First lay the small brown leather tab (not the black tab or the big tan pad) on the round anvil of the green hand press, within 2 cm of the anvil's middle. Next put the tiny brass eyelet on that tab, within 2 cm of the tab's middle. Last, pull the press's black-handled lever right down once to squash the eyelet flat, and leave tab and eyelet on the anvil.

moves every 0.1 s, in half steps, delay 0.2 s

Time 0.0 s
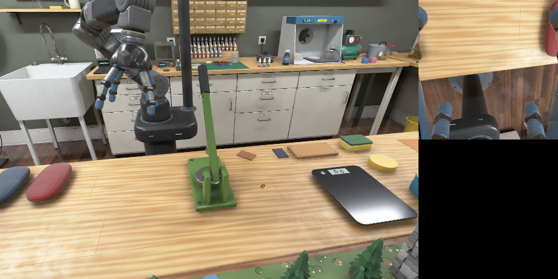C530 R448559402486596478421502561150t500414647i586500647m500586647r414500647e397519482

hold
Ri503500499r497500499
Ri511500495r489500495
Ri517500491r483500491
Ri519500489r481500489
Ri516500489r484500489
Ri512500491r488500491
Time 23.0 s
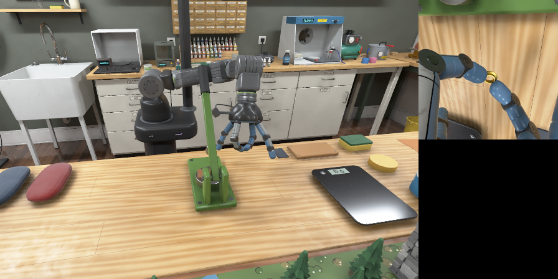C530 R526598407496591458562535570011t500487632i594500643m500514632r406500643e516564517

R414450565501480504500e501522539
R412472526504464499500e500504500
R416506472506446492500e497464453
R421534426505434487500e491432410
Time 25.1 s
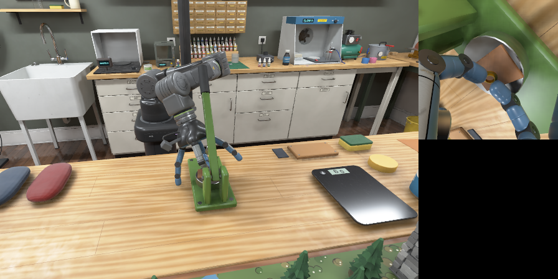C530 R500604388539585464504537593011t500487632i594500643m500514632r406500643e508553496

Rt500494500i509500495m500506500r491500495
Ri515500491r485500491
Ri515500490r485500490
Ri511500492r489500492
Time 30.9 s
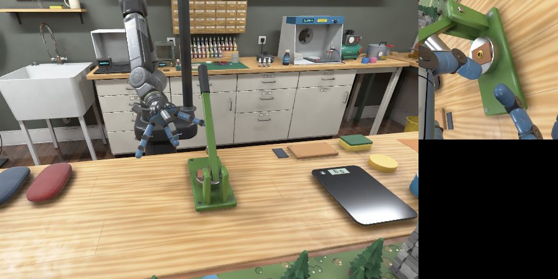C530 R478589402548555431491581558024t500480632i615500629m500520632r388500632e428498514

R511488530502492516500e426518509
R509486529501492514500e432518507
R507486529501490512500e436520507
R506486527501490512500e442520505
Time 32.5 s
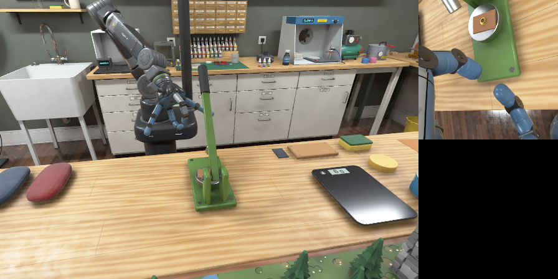C530 R481583417544566439465575556024t500480632i615500629m500520632r388500632e396507518

Rt500490508i495500504m500510508r501500501
Rt500473515i486500510m500531516r511500507
Rt500452515i477500515m500552515r520500513
Rt500448506i477500513m500552506r522500512
Rt500464499m500536498
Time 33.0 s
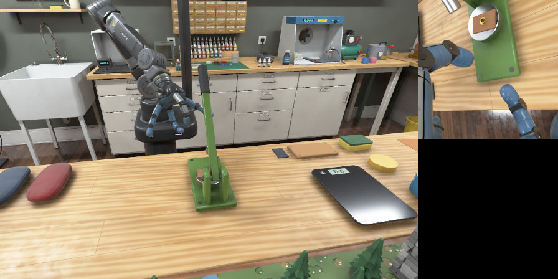C530 R481583417544566439465575556063t500461645i606500636m500540646r395500637e396507518

Rt500482497
Rt500494498r503500501
hold
R500496502500502500500t500506499i496500500m500498499r504500500
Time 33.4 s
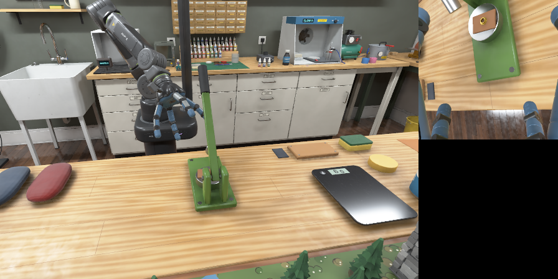C530 R481583417544566439465575556150t500415647i587500646m500584647r413500646e396507518

R506478509503514497500t500511500i490500500m500492499r509500500
R510458518505526497500t500512500i488500500m500489499r512500500
R517436529507540494500t500509500i488500500m500489500r512500500
R520424534506548492500t500506500i488500500m500488500r512500500
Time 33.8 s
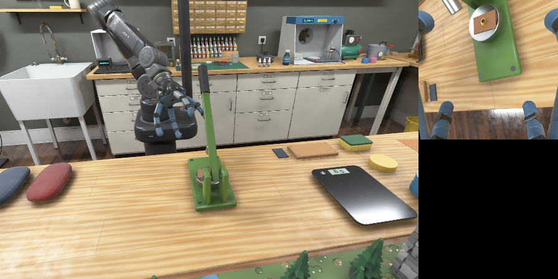C530 R482581418542566438468575558140t500423647i579500647m500579647r420500647e397507519

R525418537506552488500t500504500i488500500m500488500r512500500
R525416537503552487500t500504500i488500500m500488500r512500500
R527414535501552485500t500506500i488500500m500488500r512500500
R526414531502552481500t500507500i488500500m500488500r512500500
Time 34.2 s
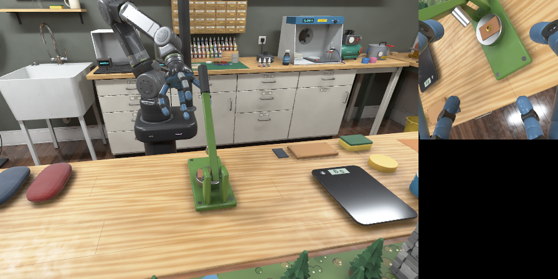C530 R485567424526567430491573567117t500432647i564500647m500564647r436500647e403504528

R527412518504548474500t500508500i488500500m500488500r512500500e540488513
R528410506507542468500t500509500i488500500m500488500r512500500e545488516
R529410493510538463500t500509500i488500500m500488500r512500500e548486512
R530416481511536458500t500509500i488500500m500488500r512500500
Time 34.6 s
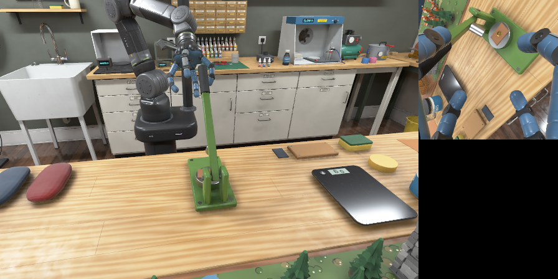C530 R489551428512566426521571567093t500441647i550500647m500550647r450500647e409502531

R531434464513536458500t500511500i488500500m500488500r512500500
R530460452514534462500t500512500i488500500m500488500r512500500
R522500444509524475500t500512500i488500500m500488500r512500500
R516532445t500513500i495500500m500495500r506500500
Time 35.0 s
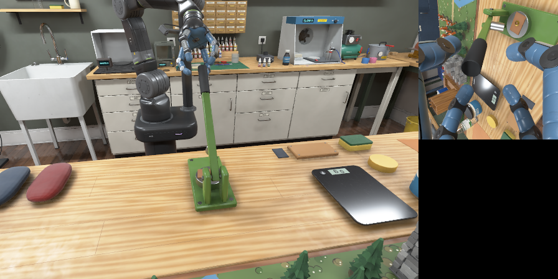C530 R494538424512568428553557563066t500453647i535500647m500536647r464500647e417500532

R508544453t500513500i495500500m500494500r506500500
R505538466500500500500t500513500i496500500r504500500
R502522481t500507497i486500495m500486495r514500495
Rt500502500i498500500m500498500r502500500
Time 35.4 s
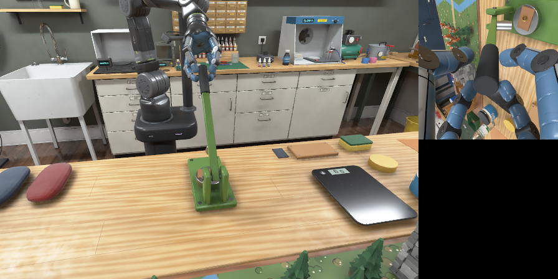C530 R497542415512569429562551560041t500470647i527500647m500527647r474500647e426498526

Rt500501501
Rt500501501r496500502
hold
Rt500504500i497500500m500497500r504500500
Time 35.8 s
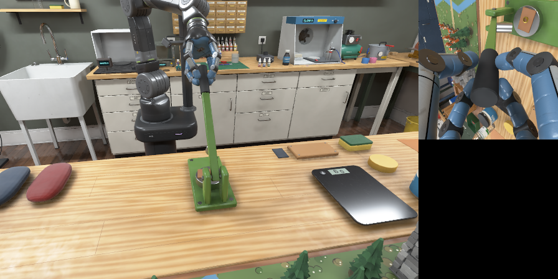C530 R497544414512570429562551560032t500475647i523500646m500523646r477500647e427497525

Rt500504499i495500498m500495498r506500498
Rt500513494i481500491m500481491r519500491
Rt500502499i498500499m500497499r503500499
Rt500506498i492500497m500492497r510500496
Rt500512495i484500493m500485493r518500491
R500500500t500515493i480500490m500481490r522500488
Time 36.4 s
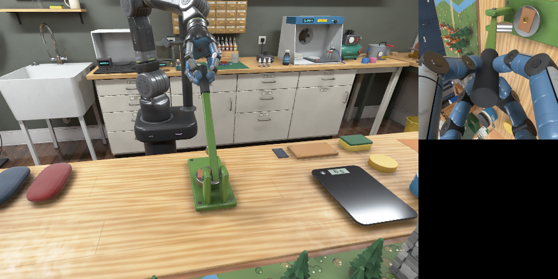C530 R497544414512569429561551560023t500480646i519500645m500518645r481500646e428497525

Rt500513493i482500490m500483490r520499489
Rt500512494i484500492m500484492r518499491
Rt500511495i485500493m500486493r517499492
Rt500510495i486500493m500487494r516499492
Ri487499493
R498502502t500509496i488499494m499488495r515499493
R497514515498500500500r514499493
R496528528497502503500m499489495
R493546543495502505500
R493560551495502505500t500508496i489499495r513499494
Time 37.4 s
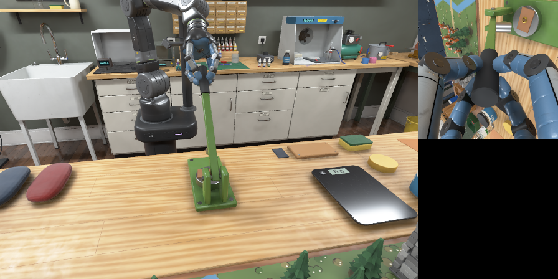C530 R497546415512569429561551560021t500481646i518500645m500518645r482500646e427498525

R492574555495502505500m500490495
R492584555494504508500r512499494
R492592553494504508500t500509496i486499493m499488494r513499494
R492596547494504510500t500511495i482499491m499485492r515499493
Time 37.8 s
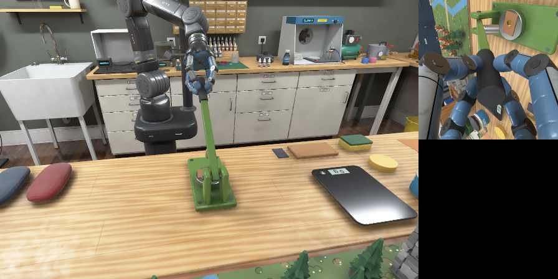C530 R496556424509567426561556557021t500481646i519500646m500518646r482500645e423498530

R493600541496504509500t500513494i479499488m499482490r517499492
R495602534496504509500i478499487m500481489r518499491
R496602526495506507500
R496596519497506507500m502481489r517500492
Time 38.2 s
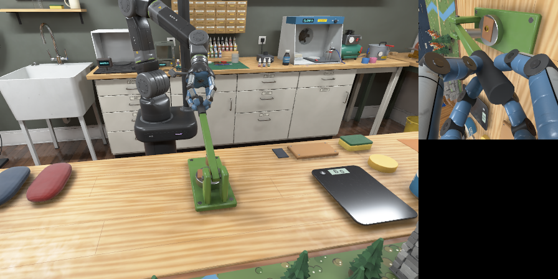C530 R494573432503563422559561553021t500481645i520500647m499518646r483500644e424498532

R498586511498504509500
R499574504500504508500
R498558502
R498542500503504503500t500512494m504480489
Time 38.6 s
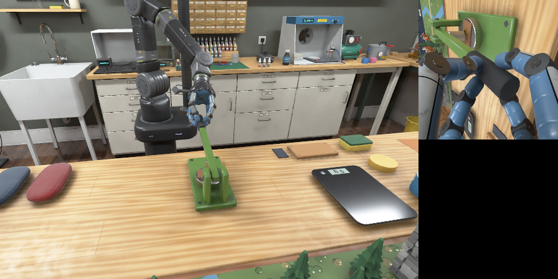C530 R494588435500560420557566549021t500482645i522500647m499518646r482499644e431497527

R498538498t500515493i476502486m502481489r521503490
Rt500518491i472502483m502477485r525503486
Rt500517492r524502487
Ri472501483
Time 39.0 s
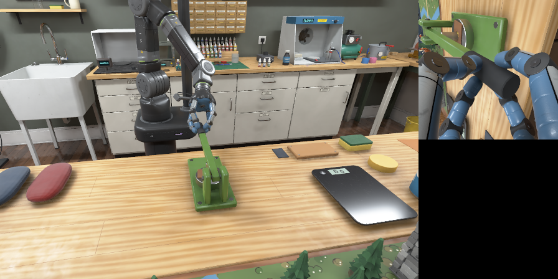C530 R494594436498558419557568547021t500480645i522499648m498517646r482498645e437497523

Rt500516492i473501484m502477486r524502488
R497506497
R497488497508502500500
R497464495510500498500
R498432490509500496500
R499410486511498493500
R501396477510498491500e443506530
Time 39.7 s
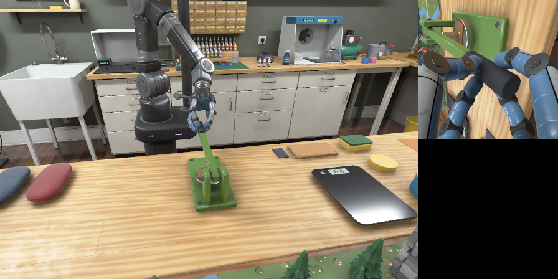C530 R494592436499559419557567548021t500481645i522499648m498517646r482498645e435497525

R501390469510498491500t500514493i475501485m503479487r522500487
R503390458510498491500i476501487m503480488r521499488
R505392452508496492500
R505394443508496490500i477503488m503479488
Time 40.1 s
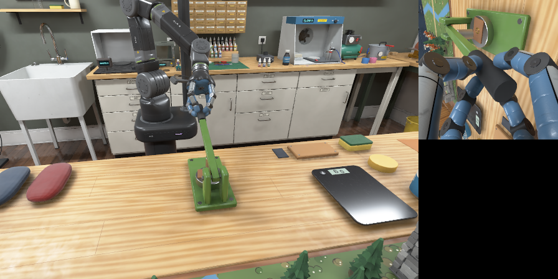C530 R494575433503563423559562553020t500481645i521498646m498517645r483499645e425498531

R506400437508496490500t500515492i476504487m503479487r522498487
R506410435506498492500
R506424439505498493500
R504442448503498495500t500516492i477505488m503479488r523497486
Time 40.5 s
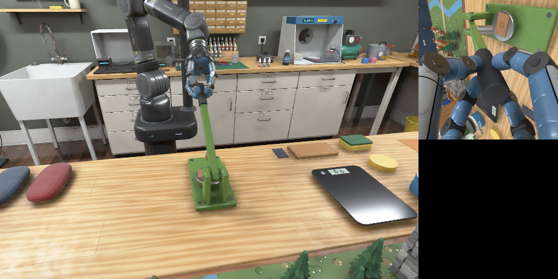C530 R496557424508567427560555557019t500481646i520497645m498516644r484500645e423498530

R503458458503498495500
R500474473t500517491i476506488m503478488r524496485
Ri477506488m503479488
Ri478506489m503480489r523495485
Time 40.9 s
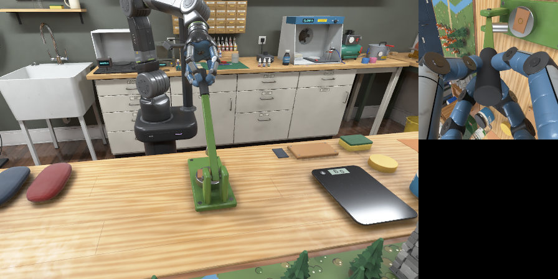C530 R497546416511570429561552560019t500481646i519497645m498516643r484500645e427498526

Rt500516491i479507489
hold
Rt500511495i485503494m502486494r516497491
Rt500503499i495501499m501496499r505499498
Rt500499500i501500500m500501500r499500500
Rt500499500r499500500
Rt500498499i502500499m500501499r499500499
Ri502500500m501502500r499499500
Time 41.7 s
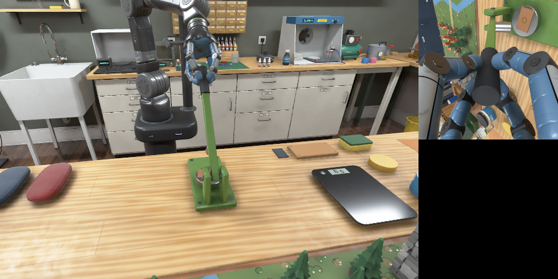C530 R497545414512570429561551561022t500479646i520497646m497517644r482500646e428497525

Rt500494500i507501501m501507501r492499500
Rt500488501i513502501m502516502r484499500
Rt500486501i515503501m502517502r479500500
Rr487500500
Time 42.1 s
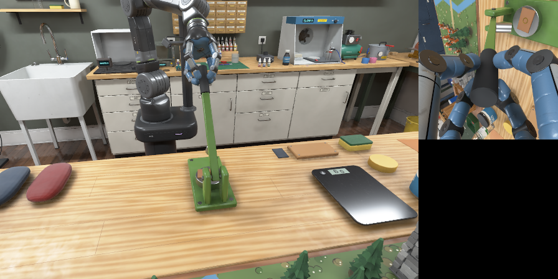C530 R497545414512570429561551560028t500476646i523497645m498520644r478500646e428497525

Rr495500501
hold
R501496504
R497482515498500498500
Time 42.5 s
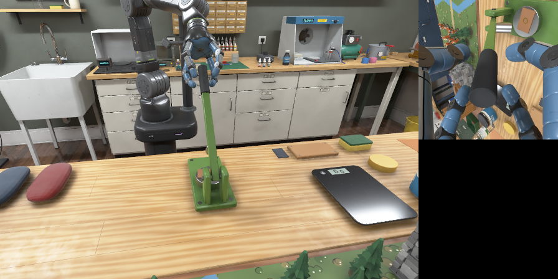C530 R497544414512569429561551560058t500463647i538500646m500537646r461500646e428497525

R495466532494500499500m500501500
R493446549491500498500
R491434560489500498500
R491434558489500498500
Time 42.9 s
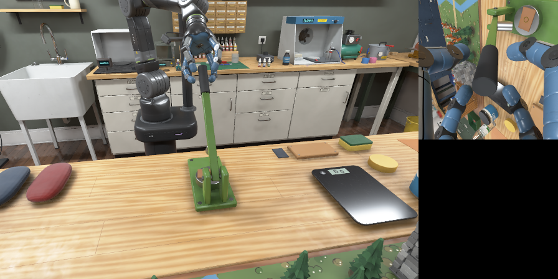C530 R497541417512568428562552559059t500462647i538500646m500538646r461500647e425498527

R491444549491500498500e473510535
R495466530
hold
hold
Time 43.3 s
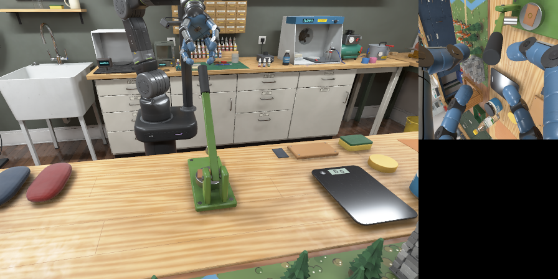C530 R495530427513563424562555556060t500462647i538500646m500538646r462500647e418500533

hold
hold
hold
hold
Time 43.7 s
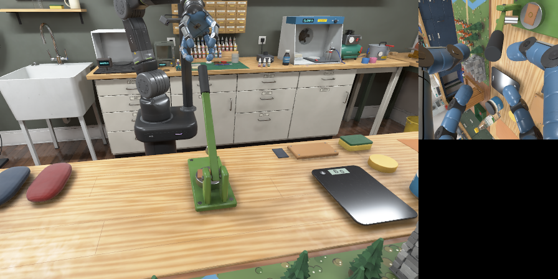C530 R495529428513563423562555556060t500462647i538500646m500538646r462500647e418500535

hold
hold
hold
hold
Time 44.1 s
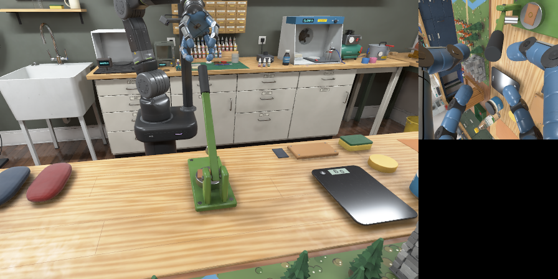C530 R495529428513563423562555556060t500462647i538500646m500538646r462500647e418500535

done
